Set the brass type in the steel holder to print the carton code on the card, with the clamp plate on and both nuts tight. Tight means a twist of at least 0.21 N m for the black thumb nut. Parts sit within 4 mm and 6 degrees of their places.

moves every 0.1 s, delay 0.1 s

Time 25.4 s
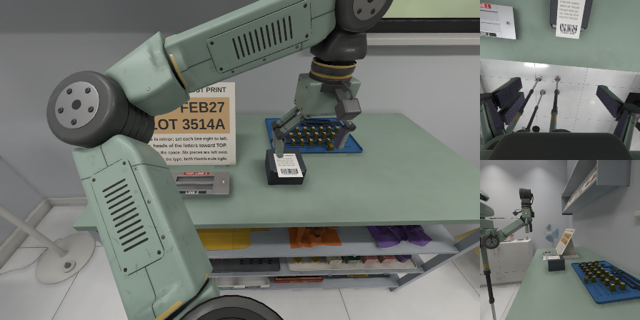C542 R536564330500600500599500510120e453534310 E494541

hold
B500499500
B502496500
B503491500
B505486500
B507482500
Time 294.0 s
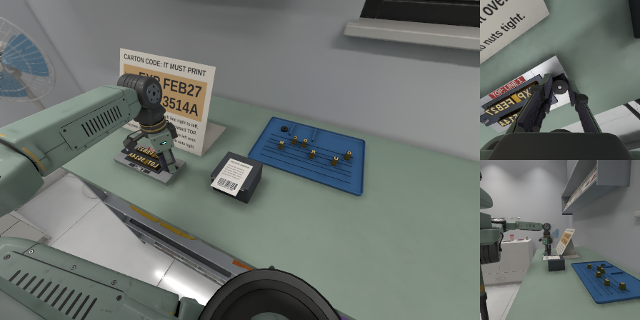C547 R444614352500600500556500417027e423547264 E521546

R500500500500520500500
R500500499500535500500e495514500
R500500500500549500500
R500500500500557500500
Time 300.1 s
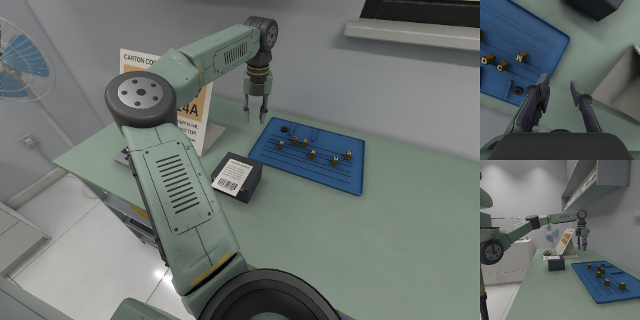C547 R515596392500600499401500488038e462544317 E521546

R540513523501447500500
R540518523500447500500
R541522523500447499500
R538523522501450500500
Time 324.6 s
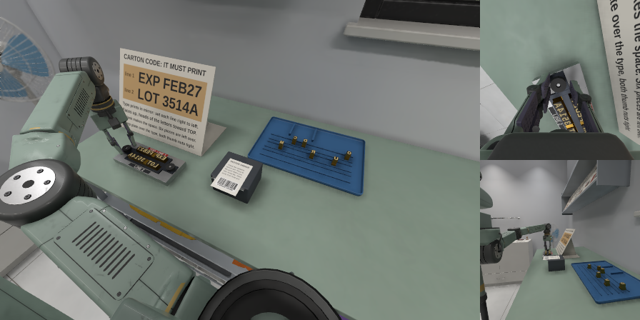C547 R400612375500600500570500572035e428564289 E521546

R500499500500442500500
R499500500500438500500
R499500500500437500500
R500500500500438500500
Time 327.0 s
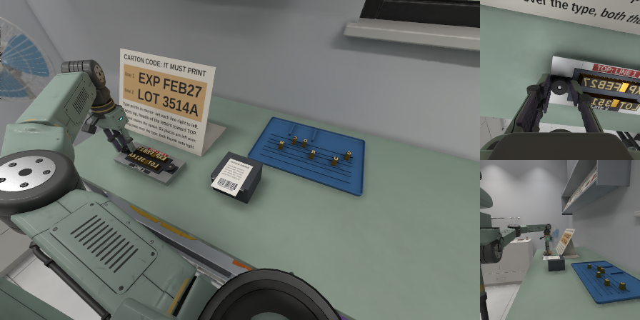C547 R400614375500600500598500478035e428559289 E521546

hold
R501500500
hold
hold
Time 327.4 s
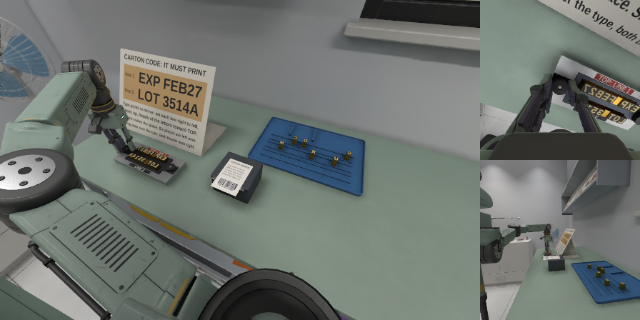C547 R400614375499600500600501496028e429558289 E521546

R501500500500504499500
R502500500500520499500
R502500500500538500500
R502500500500552500500
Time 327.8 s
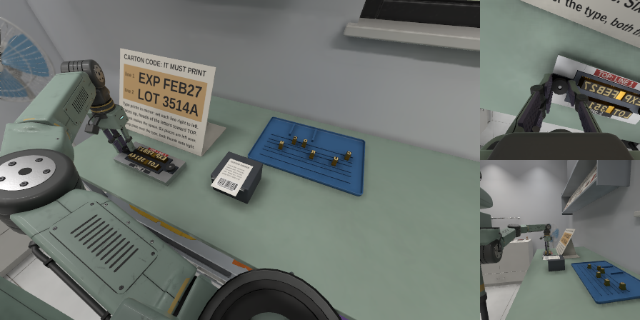C547 R400614375500600500597500478027e429558289 E521546

R502500500500559500500
R501500500500563500500
R501500500500564500500
R501500500500563500500
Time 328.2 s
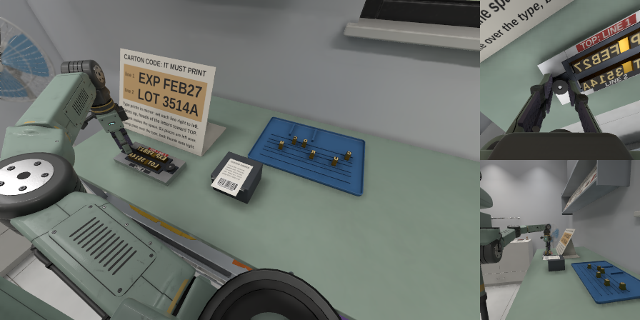C547 R400614374500600500549500413027e428560288 E521546

R501500501500563500500
R501500501500564500500
R501500501500564500500
R501500501500564500500
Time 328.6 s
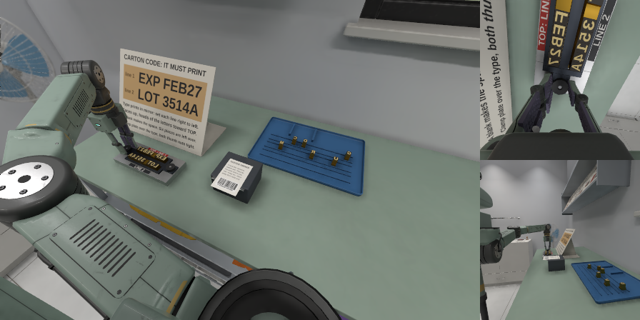C547 R400614374500600500463500407027e428561288 E521546

R501500502500563500500
R501500502500563500500
R501500502500564500500
R501500502500564500500
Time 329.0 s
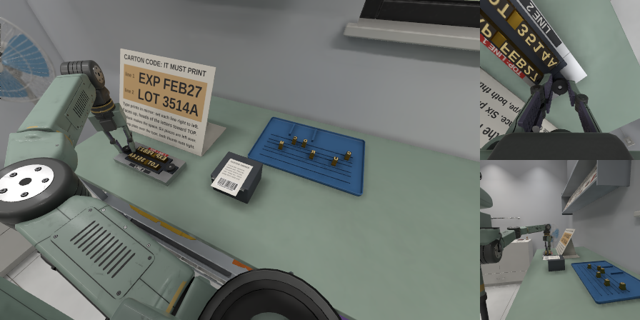C547 R400614374500600500404500471027e427562289 E521546

R501500502500564500500
R501500503501563500500
R502500503501564500500
R502500503501564500500
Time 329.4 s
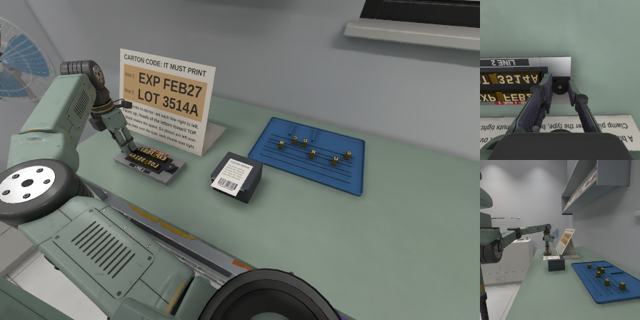C547 R400614374500600500417500556027e427563289 E521546

R502500503501564500500
R502500502501564500500
R502500502501563500500
R503500502501564500500
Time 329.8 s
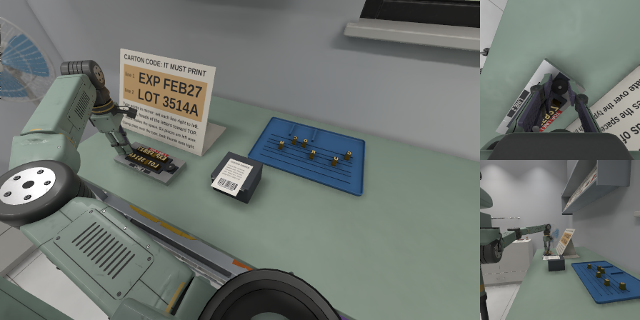C547 R400614374500600500492500600027e427564289 E521546

R503500502501563500500
R503500502500558500500
R503500501500549500500
R503500501500531499500
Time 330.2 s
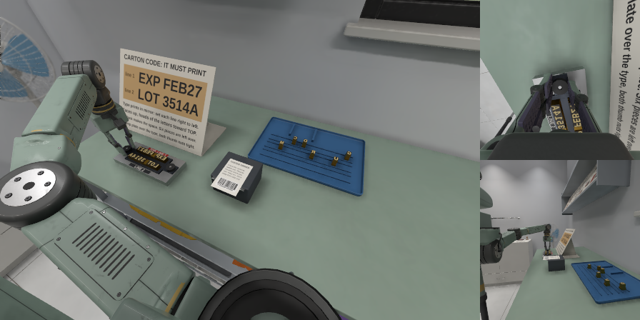C547 R400614375499600500569500573027e427565289 E521546

R503500501500514499500
hold
hold
R503500501500500499510
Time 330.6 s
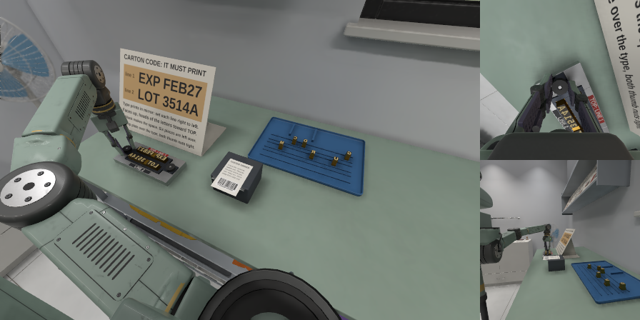C547 R400614375500600500581500558027e427565289 E521546

R503500501500500499508
hold
R501500500500501500500
hold
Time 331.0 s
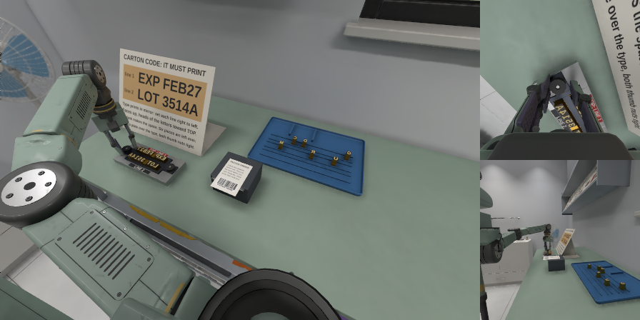C547 R400614375500600500581500558035e427565289 E521546

R499498500
R499495500500497500500
R500493500500481500500
R500494500500462500500
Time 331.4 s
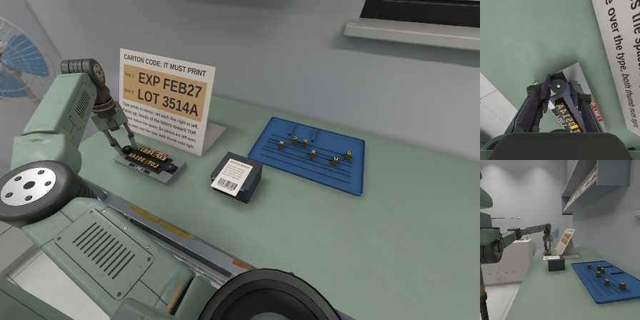C547 R400613375500600500579500561035e427565289 E521546

R500496500500448500500
R500498500500442500500
R500499500500438500500
R500500500500438500500
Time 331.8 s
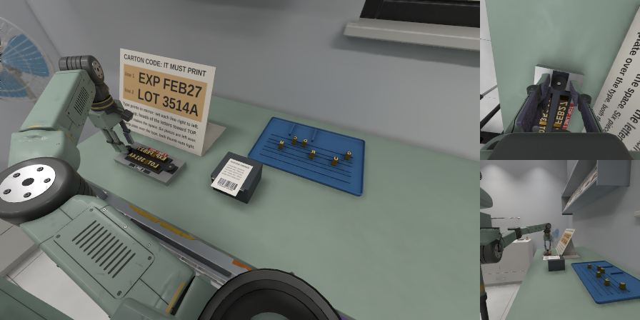C547 R400612375500600500517500599035e428563290 E521546

R500500500501437500500
R500500500501438500500
R500500500500437500500
R500501500500437499500
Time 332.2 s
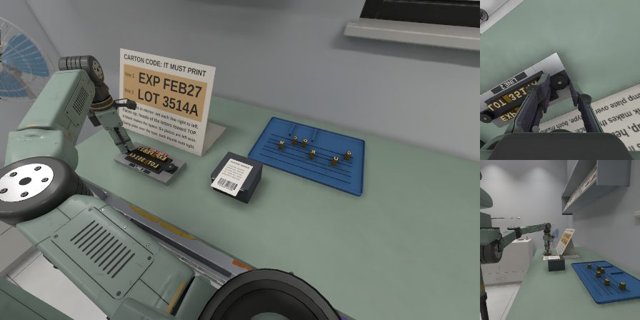C547 R400612375500600500433499574035e428562289 E521546

R500500500500438499500
R500500499500438500500
R500500500500438500500
R500500500500437500500
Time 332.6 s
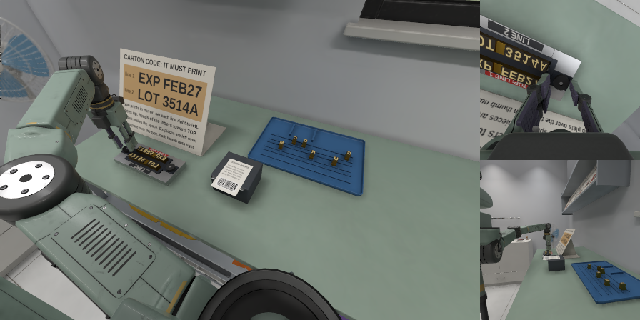C547 R400612375500600500400500495035e428561289 E521546

R500499500500437500500
R500500500500438500500
R500501500500437500500
R500501500500438500500
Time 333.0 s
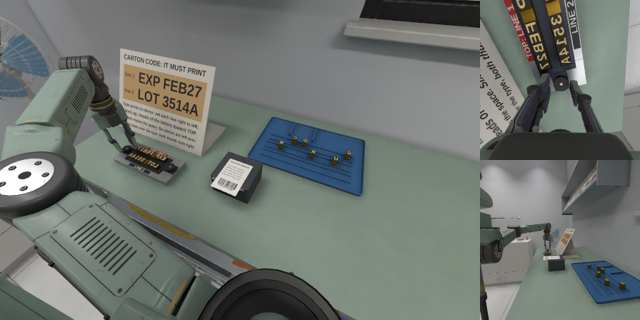C547 R400612375500600500443500418035e428560289 E521546

R500502500500438500500
R500505500500438500500
R500506500500438499500e499504500
R500506500500437500500
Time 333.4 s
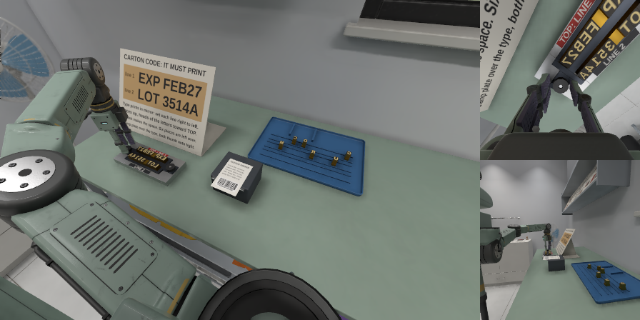C547 R400613375500600500528500404035e429559289 E521546

R500504500500437500500
R501501500500438500500
R500500500500443500500
R500500500500452500483
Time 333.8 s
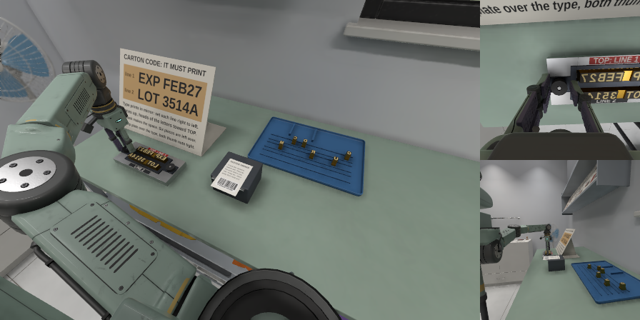C547 R400614375500600500592500461035e428559289 E521546

R500500500500471500500
hold
R501500500500498499500
hold
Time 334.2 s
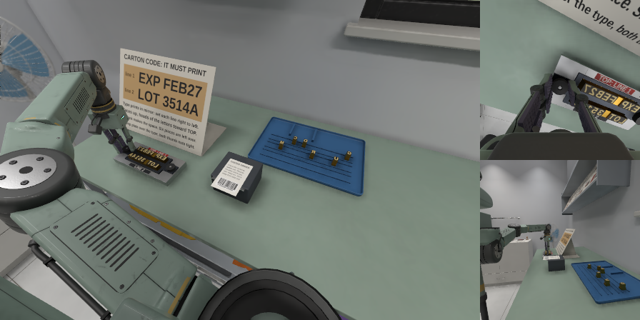C547 R400614375499600500600501496027e429558289 E521546

hold
R502500500500503500500
R502500500500514500500
R502500500500529500500
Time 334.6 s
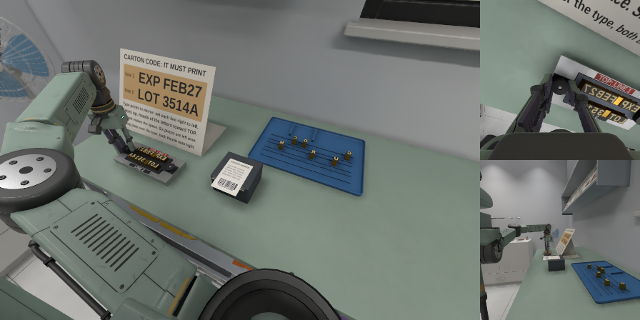C547 R400614375500600500600500493027e429558289 E521546

R502500500500545500500
R502500500500555500500
R502500500500562500500
R502500500500563500500
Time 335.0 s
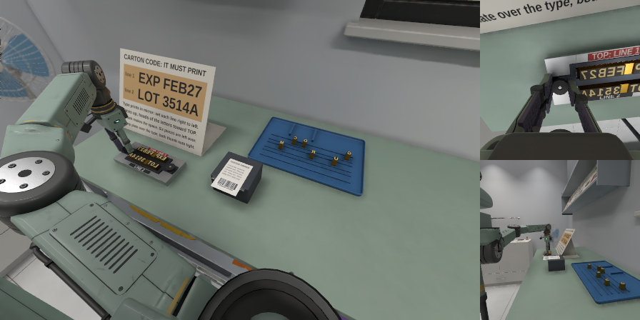C547 R400614375500600500575500434027e428559289 E521546

R501500500500562500500
R501500501500562500500
R501500501500562500500
R501500501500563500500
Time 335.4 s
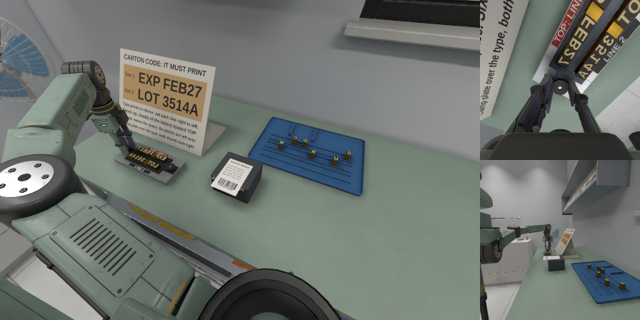C547 R400615374500600500497500400027e428560288 E521546

R501500501500563500500
R501500502500562500500
R501500502500562500500
R501500502500562500500
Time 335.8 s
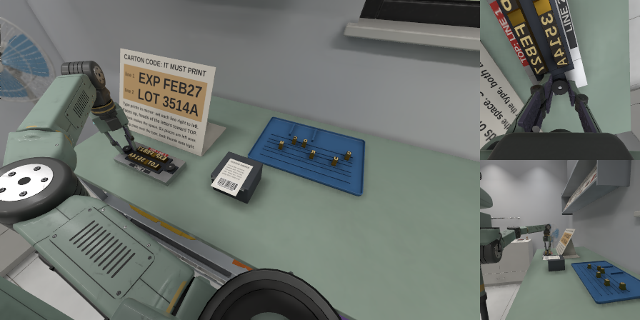C547 R400615374500600500421500439027e427562288 E521546

R501500503500564500500
R501500503500563500500
R501500503501564500500
R502500503501562500500
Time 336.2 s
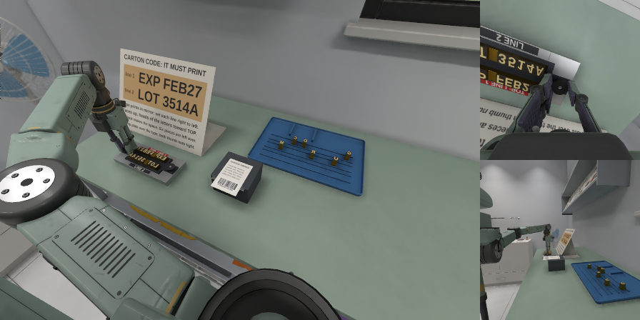C547 R400615374500600500402500522027e428563289 E521546

R502500503501564500500
R502500503501563500500
R502500503500564500500
R503500503500563500500
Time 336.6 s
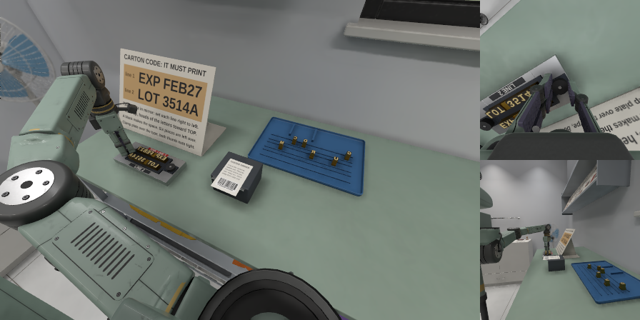C547 R400615374500600500454500589027e427564289 E521546

R503500502500564500500
R503500502500562500500
R503500502500553499500
R503500502500541499500
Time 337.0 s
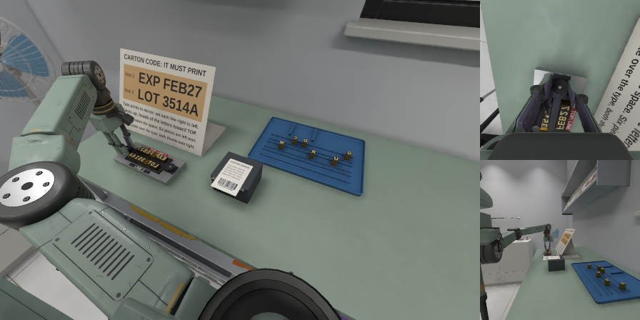C547 R400615374499600500537500593028e427564289 E521546

R502500502500526500500
hold
hold
hold
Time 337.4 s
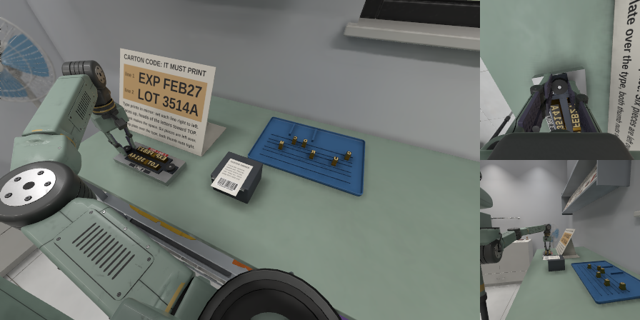C547 R400615375499600500561501579027e427565289 E521546

R502500501501502499510
R502500501501502499508
hold
hold
R500499500
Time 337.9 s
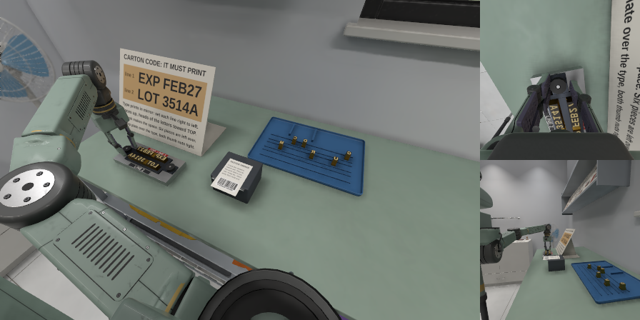C547 R400615375500600501562500578035e427565289 E521546

R500497500
R500473500
R499434500
R504412499500499500500
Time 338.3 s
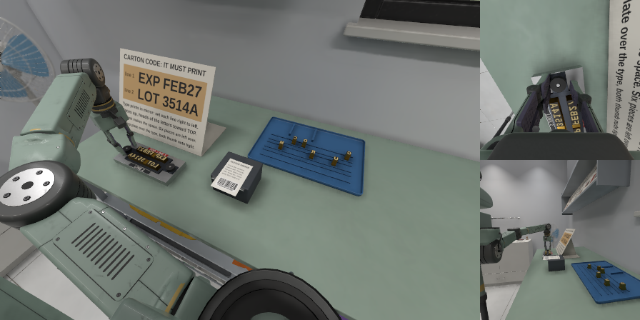C547 R400611375500600500562500578035e428563289 E521546

R512418499500498500500
R524443498499496500540
R537469497499493500540
R547489495499491500540
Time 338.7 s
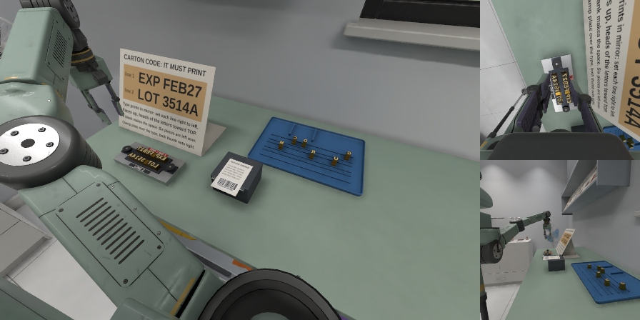C547 R405579374500600501560499580037e436547294 E521546

R554498495500489500540
R559500495500488500540
R561501494500488499540
R562501494499488499540
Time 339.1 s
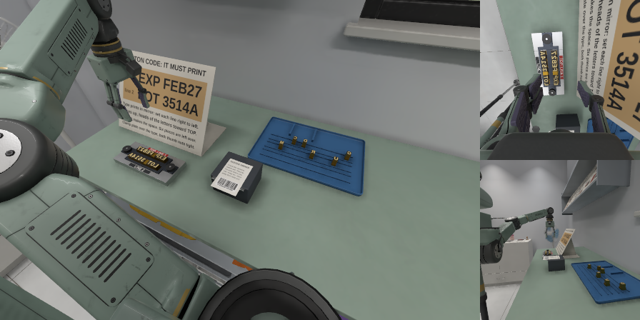C547 R427576372499600501547500588068e433544287 E521546

R562501494499488499540
R558501495500489499534e502501505
R551501496500490499500
R539501497500492498500
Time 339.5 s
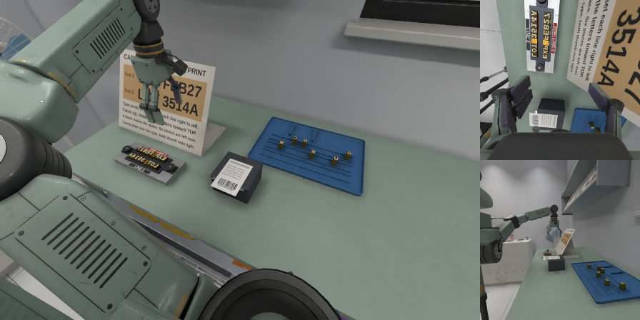C547 R451576370499600501532500595103e433542286 E521546

R528501498500495499500
R516501498499497499500
R508501499
hold
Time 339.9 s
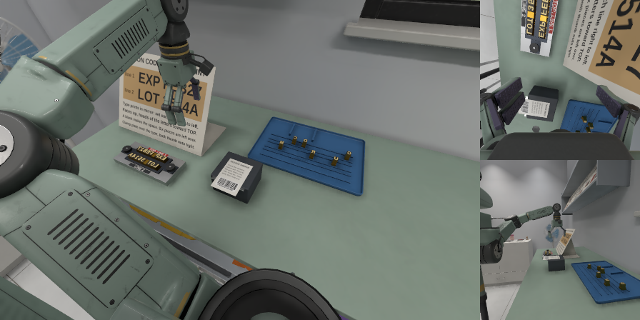C547 R464576369499600500524500597120e434542288 E521546

R501500500
hold
R500500500
hold
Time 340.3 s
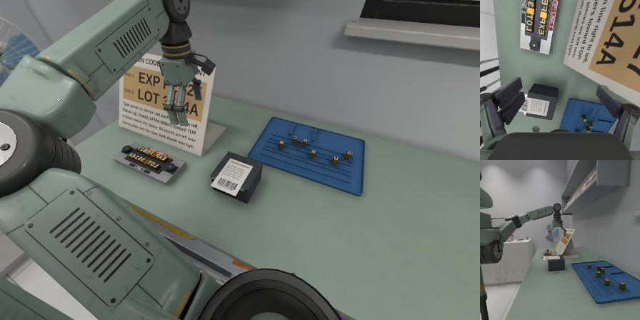C547 R464576369500600500524500597120e435542288 E521546

hold
hold
hold
hold
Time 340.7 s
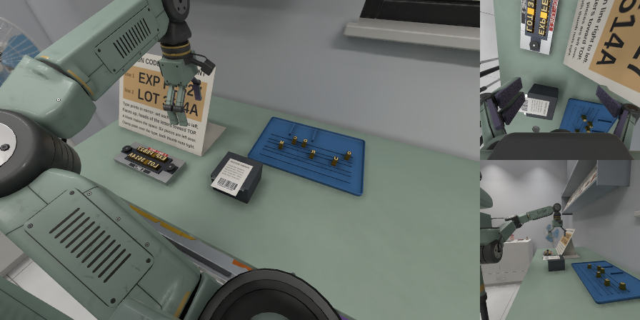C547 R464576369500600500524500597120e434542288 E521546

hold
hold
hold
hold
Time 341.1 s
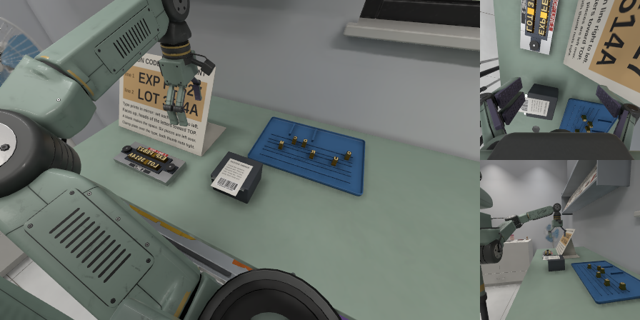C547 R464576369500600500524500597120e434542288 E521546

done
